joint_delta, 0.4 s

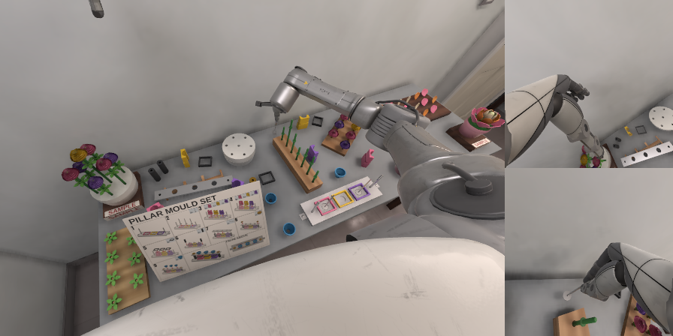R joints 43 46 -44 73 -155 64 -114, 737 -353 131, 6 -3 -100, 86 -51 7, 0, tips 17 40 134, 18 57 136, 7 47 76, -10 43 68. L joints 98 52 -59 112 76 -97 79, 637 79 642, 0 0 -100, -100 0 0, 104, tips 9 10 133, 25 -112 135, 6 -113 135, -11 -113 131. Torso joints 917. Base. Head -19 57. Camera 124 -24 782, 51 -17 -84, -32 -95 0

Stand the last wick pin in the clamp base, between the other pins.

R467603540615548575530500t500504499i500496499m500500500r500500500 L501500500499501499500500 T499 E500499
